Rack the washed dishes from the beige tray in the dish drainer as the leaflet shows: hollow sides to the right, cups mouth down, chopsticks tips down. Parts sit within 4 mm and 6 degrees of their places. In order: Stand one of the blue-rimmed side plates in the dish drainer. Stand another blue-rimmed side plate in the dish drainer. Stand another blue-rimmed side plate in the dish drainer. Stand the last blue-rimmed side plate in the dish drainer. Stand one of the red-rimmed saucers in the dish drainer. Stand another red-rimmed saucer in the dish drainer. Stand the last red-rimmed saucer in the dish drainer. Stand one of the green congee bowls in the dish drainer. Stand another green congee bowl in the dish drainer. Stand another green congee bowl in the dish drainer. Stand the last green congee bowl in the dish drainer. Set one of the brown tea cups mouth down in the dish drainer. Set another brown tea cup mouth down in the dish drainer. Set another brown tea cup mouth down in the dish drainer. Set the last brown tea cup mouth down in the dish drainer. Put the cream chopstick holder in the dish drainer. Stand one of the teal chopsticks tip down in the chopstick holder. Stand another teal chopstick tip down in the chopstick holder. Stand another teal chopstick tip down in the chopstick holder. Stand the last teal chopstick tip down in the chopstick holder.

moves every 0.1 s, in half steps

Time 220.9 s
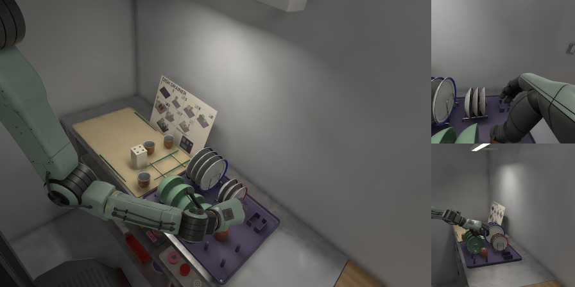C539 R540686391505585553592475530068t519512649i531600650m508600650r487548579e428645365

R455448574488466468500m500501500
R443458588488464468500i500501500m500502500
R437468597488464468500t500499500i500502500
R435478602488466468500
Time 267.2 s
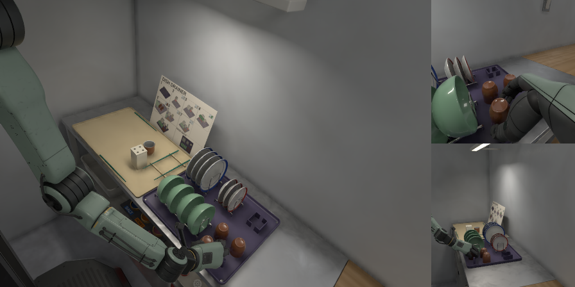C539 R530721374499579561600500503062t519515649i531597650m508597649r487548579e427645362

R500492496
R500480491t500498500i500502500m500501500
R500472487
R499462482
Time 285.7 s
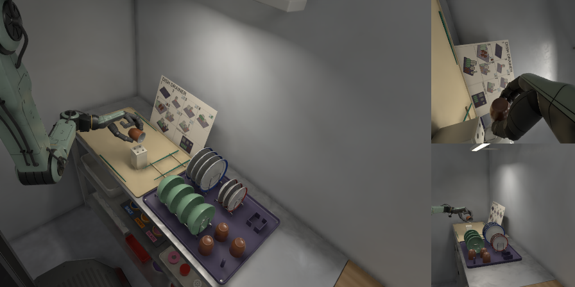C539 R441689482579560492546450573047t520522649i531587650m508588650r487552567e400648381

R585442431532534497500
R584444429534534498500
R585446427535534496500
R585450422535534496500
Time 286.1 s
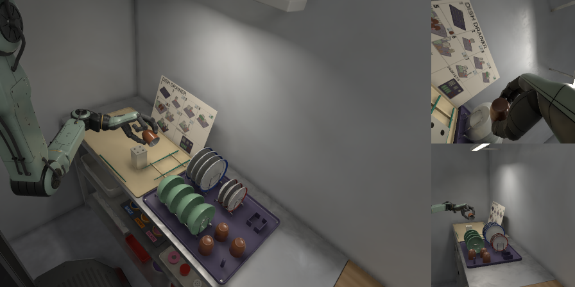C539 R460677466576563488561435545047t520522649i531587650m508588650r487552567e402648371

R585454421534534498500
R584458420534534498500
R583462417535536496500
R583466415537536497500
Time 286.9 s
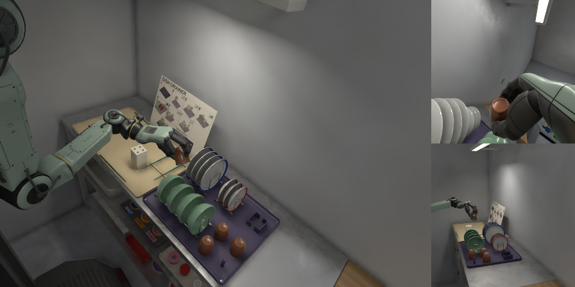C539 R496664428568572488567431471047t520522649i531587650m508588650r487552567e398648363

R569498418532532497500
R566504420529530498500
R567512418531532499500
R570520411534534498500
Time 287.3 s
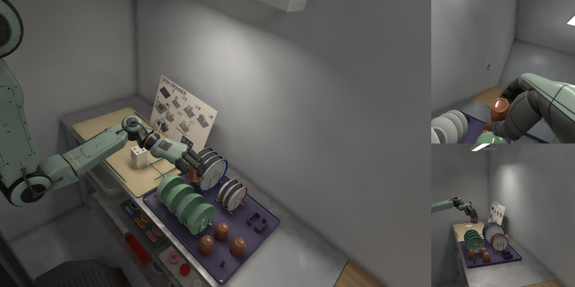C539 R511666410565575490556443440047t520522649i531587650m508588650r487552567e397648366

R570530407536536499500
R569540404535536501500
R565546407533534500500
R561554407533534500500
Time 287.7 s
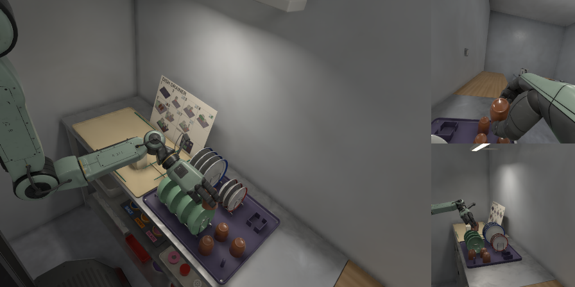C539 R526676390563578495538463415047t520522649i531587650m508588650r487552567e401648371

R559562411531534499500
R554570413531532499500
R549572419529530500500
R543572427526528501500
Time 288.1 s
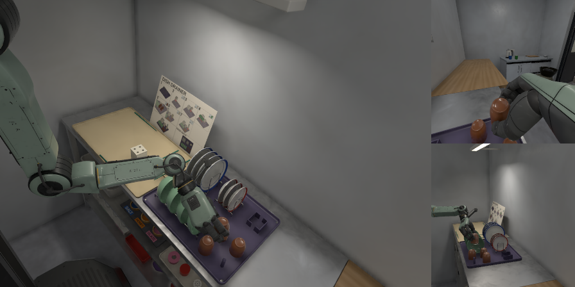C539 R538691371562579499517485403047t520522649i531587650m508588650r487552567e411648374

R537570435524524500500
R531566442520520500500
R523562456515516500500
R512560475509510500500
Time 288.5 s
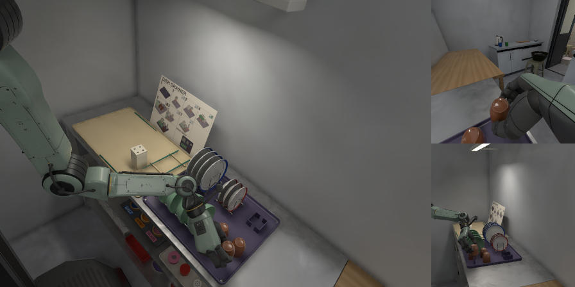C539 R544706360562579502504499400047t520522649i531587650m508588650r487552567e420647375

R505558489
R502556496500502500500
R500548500
R498538499
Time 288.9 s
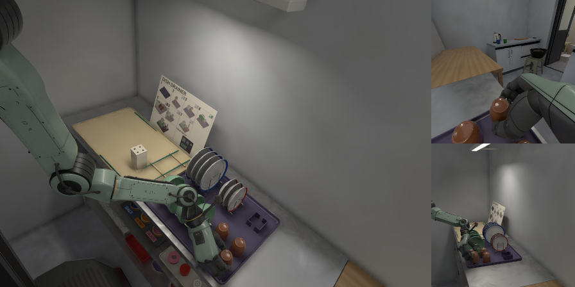C539 R544718360562578502503500400047t520522649i531587650m508588650r487552567e425646375

R498526499
R500518500
R499512502
hold
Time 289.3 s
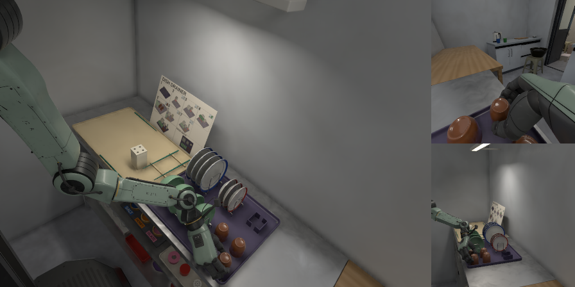C539 R544721360562578502503500400047t520522649i531587650m508588650r487552567e427645376

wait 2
Rt500505499i499498499m501497499
Rt501500500i500499500m500499500
R500500500t500499500i500501500m500501500
hold
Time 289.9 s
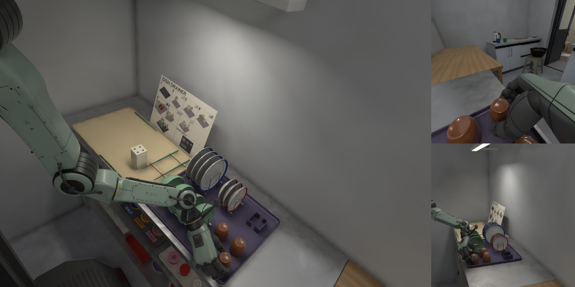C539 R544721360562579502503500400049t520520649i531588650m508589650r487552567e427645376

Rt500499500i500501500m500502500
Ri500502500
Rt500495500i500505500m500505500r500500501
Rt500495500i500507500m500507500r500498505
Rt500496500i500506500m500505500r500499506
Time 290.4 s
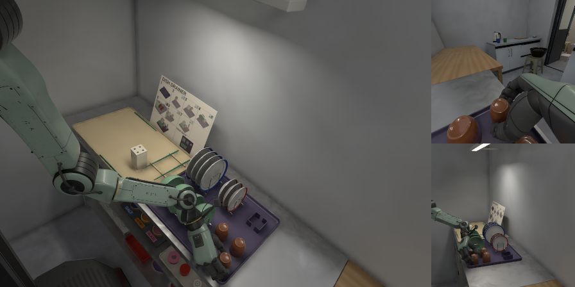C539 R544721360562579502503500400058t520516649i531593650m508594650r487552569e427645376

Rt500499500r500499506
Rr500499506
Rr500498505
Rr500498504
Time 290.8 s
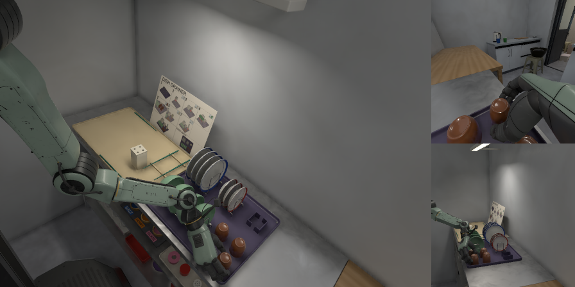C539 R544721360562579502503500400062t520515649i531596650m508596650r487550577e427645376

hold
hold
Rr500500501
R498496499t500499500i500502500m500502500
R496490500
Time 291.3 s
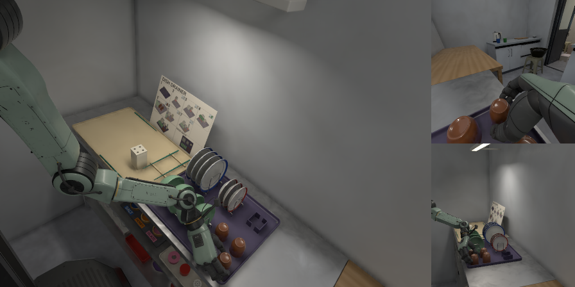C539 R544721360562579501503500400063t520515649i531597650m508597650r487548580e426645376

R491482500
R487472499t500499500
R483462499
R478452499
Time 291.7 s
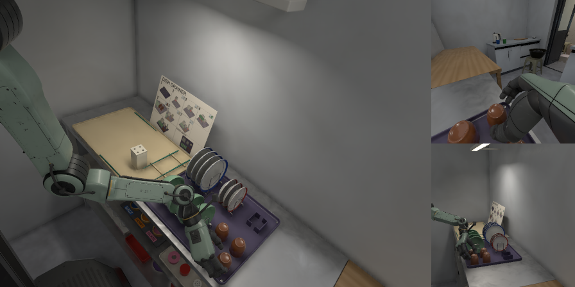C539 R540714360562579502503500400065t519514649i531598650m508598650r487548580e421646375

R480452500
R484462501
R489476499
hold
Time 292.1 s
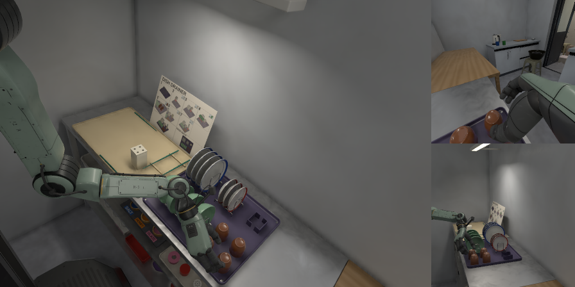C539 R537706359562579502503500400065t520514649i531598650m508598650r487548580e415647374

R500498500
hold
hold
R495484515496494503500i500501500m500501500
R490466531494488504500t500499500
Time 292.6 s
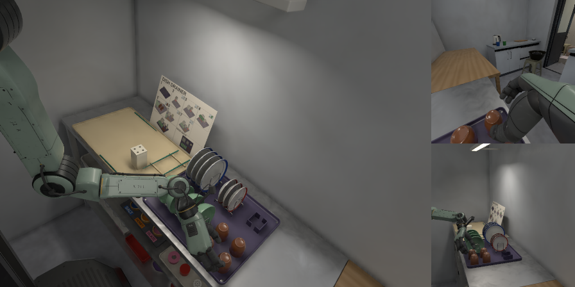C539 R537705361561579502505499400065t520514649i531598650m508598650r487548580e414647374

R483448547489480504500i500501500m500501500
R478432562484474506500t500498500i500501500m500501500
R470428574483468508500i500502500m500502500
R467430584481464509500
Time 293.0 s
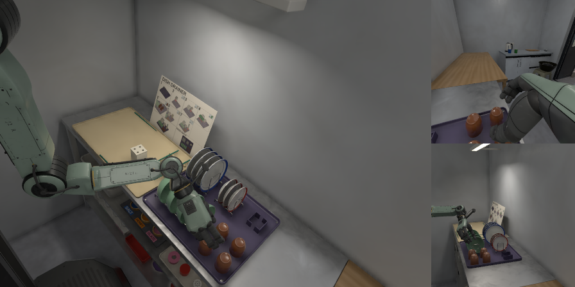C539 R531691374557582504524489403068t520512649i531600650m508600650r487548580e407648373

R462436591479462508500t500498500i500502500
R459444593478460510500m500501500
R453454595478458510500t500498500i500502500m500502500
R449464595480456510500
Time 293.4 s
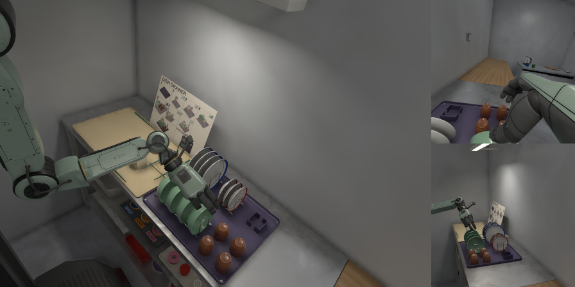C539 R522678395550587505552475418072t519511649i531602650m508601650r487548580e401648371

R450476589480460510500t500498500m500502500
R455486578482464509500i500501500
R463494565486470507500
R466500555488474508500t500499500i500502500m500501500
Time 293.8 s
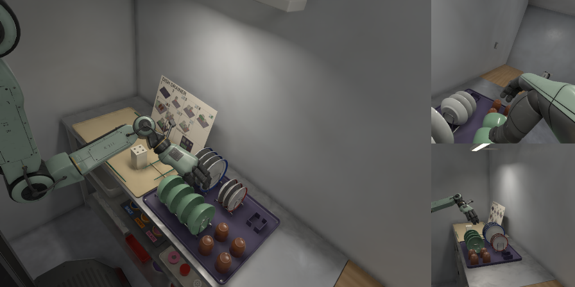C539 R511675412543590505573469439075t519509649i531603650m508603650r487548580e399648368

R458504562485470508500t500499500
R450506574482466509500t500498500m500502500
R442512583480462510500i500501500
R435518587478458510500i500501500
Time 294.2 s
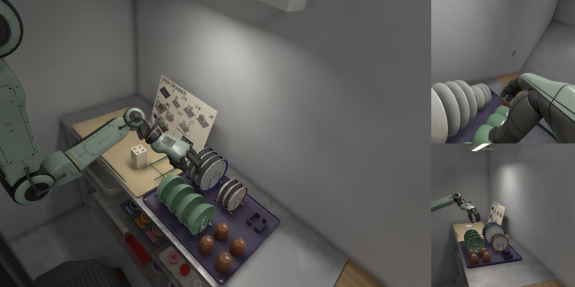C539 R500676428536593501587467464078t519508649i531605650m508605650r487548580e399648367

R431524587478456510500t500499500
R428528583479456512500
R427530581479456512500
R425534580477456511500
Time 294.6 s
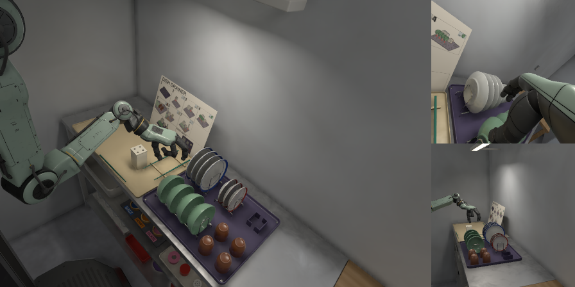C539 R483682446530595495595470500079t519507649i531605650m508605650r487548580e400648368

R424536577477458511500
R422536574478458514500
R421534571478458514500
R423532566479458512500
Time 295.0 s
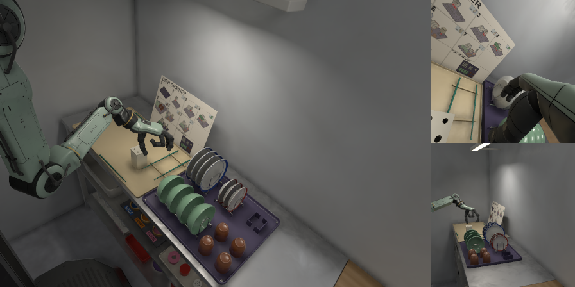C539 R466690462525596485592481535079t519507649i531605650m508605650r487548580e402648373

R435526554482464509500
R446518541485472508500
R447516537487474509500
R447516537487474509500
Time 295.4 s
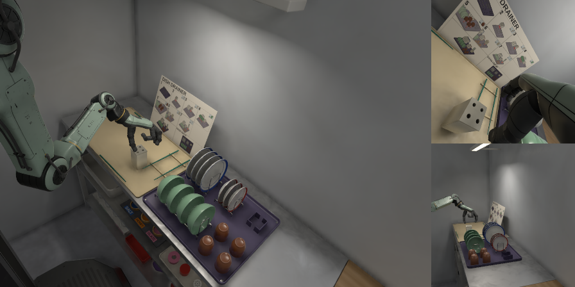C539 R452694472524595479581492558079t519507649i531605650m508605650r487548580e403648378

R455512530488478508500
R466508522491482505500
R482504509496490503500
hold
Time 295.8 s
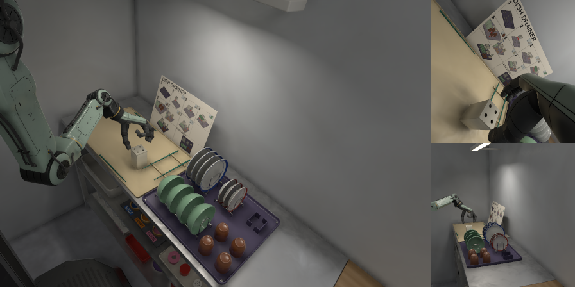C539 R445696476524594475573500569079t519507649i531605650m508605650r487548580e403648381

hold
hold
R502516501
R500532500t500501500i500499500m500499500
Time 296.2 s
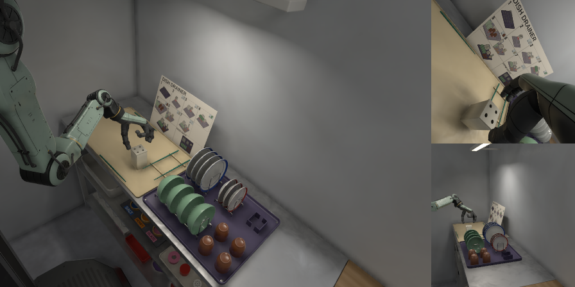C539 R445698476524594475573500569079t519507649i531605650m508605650r487548580e403648381

R500536500500502500500t500503500i500498500m500498500r500500499
R500534500t500501500r499500500
R500532500m500499500r499500500
R500530500t500505500i500497500m500497499r500500499
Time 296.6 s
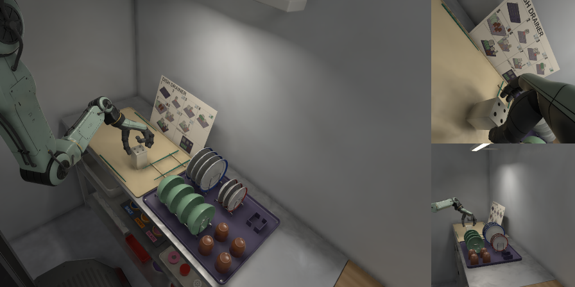C539 R445705476524594475573500568076t520508649i531604650m508604650r486548580e403648381

R500526500t500501500i500498500m500498500r501500500
R500520500t500504500i500497500m500497500
R500512500t500504500i500497500m500497500
R500504500t500501500i500499500m500499500
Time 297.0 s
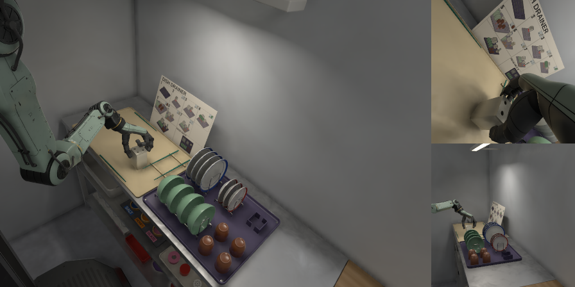C539 R445710476524594475573500568069t520512649i531600650m508600650r487548579e403648382

Rt500502500i500498500m500498500
Ri500498500
Rt500504500i500495500m500495500
Rt500504500i500495500m500495500
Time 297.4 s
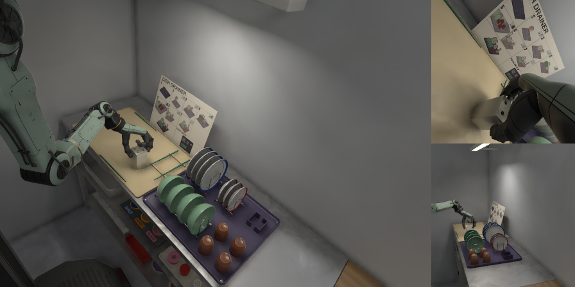C539 R445710476524594475573500568062t520515649i531596650m508596650r487548579e403648382

Rt500504500i500495500m500495500
Rt500504500i500495500m500495500
Rt500504500i500495500m500495500
Rt500504500i500495500m500495500
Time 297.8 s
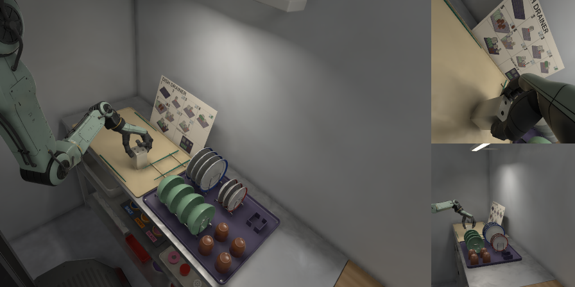C539 R445710476524594475573500568053t520518649i531591650m508591650r487548579e403648382

Rt500502500i500499500m500499500
Rt500509499i499497500m500497499r500500498
Rt501515498i499495499m500495498r500500496
Rt501516498i499494499m500494498
Rt501517497i500491498m500491498r500500496
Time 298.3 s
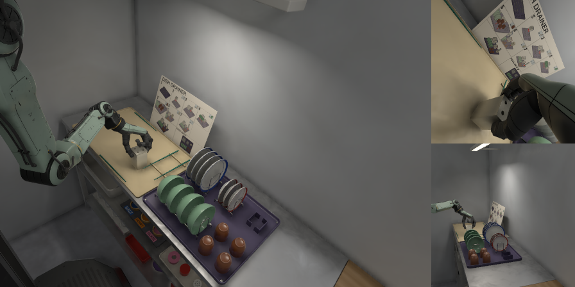C539 R445710476524594475573500568051t520520649i530591650m508591650r487548576e403648382

Rr500500497
Rr500500497
Ri499492499r500500497
R500496500
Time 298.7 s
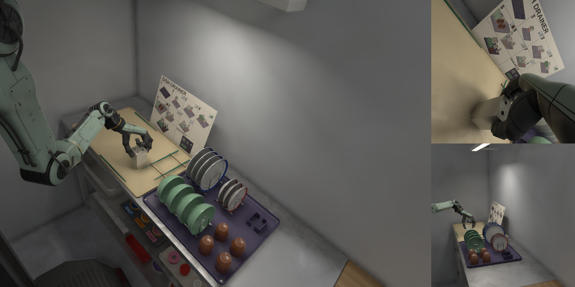C539 R445710476524594475573500568051t520520649i531590650m508590650r487549572e403648382

R500476500r500501497
R501456498
R510446489
R519446478r499501498
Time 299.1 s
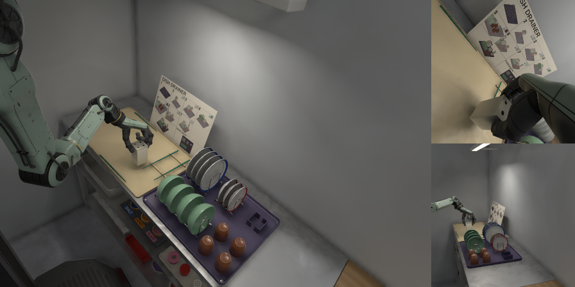C539 R446700475524594475573499568051t520520649i531590650m508590650r487550569e403648380

R529454467498500499500
R539458459499500497500
R553452447500500496500r500502499
R566442438500500496500
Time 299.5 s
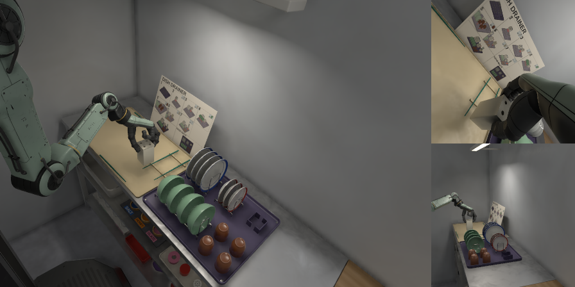C539 R456690464525594476573498569051t520520649i531590650m508590650r486551567e402648373

R575438433498500495500
R579434435498500495500
R580434438499498493500
R583436439
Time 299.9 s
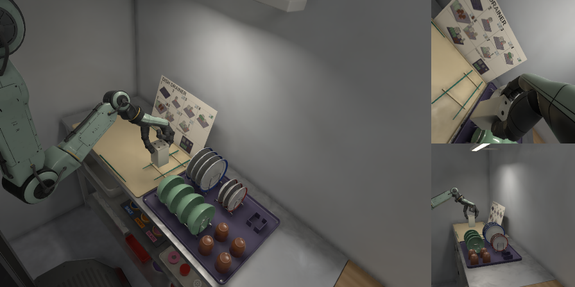C539 R474675450529593476572496570051t520520649i531590650m508590650r486552567e400648368

R585440440498500495500
R589442442499500493500
R592446444
R598450446498500495500
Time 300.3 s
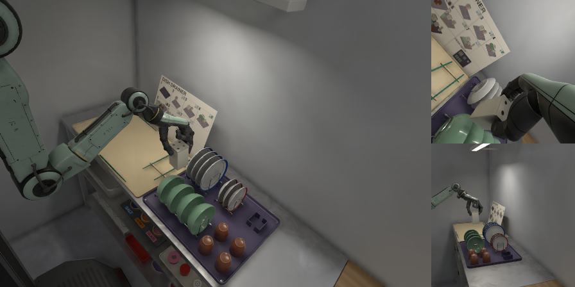C539 R495663437531592476571494570051t520520649i531590650m508590650r486552567e402648372

R602460446499500493500
R603468449499500493500
R601476450498500495500
R598486455500500496500
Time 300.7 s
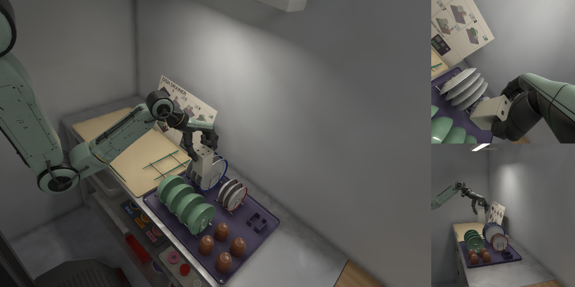C539 R518656425535591476571492570051t520520649i531590650m508590650r486552567e413647378

R595498462501500494500
R591508465499500493500
R596522465
R604536467501500494500
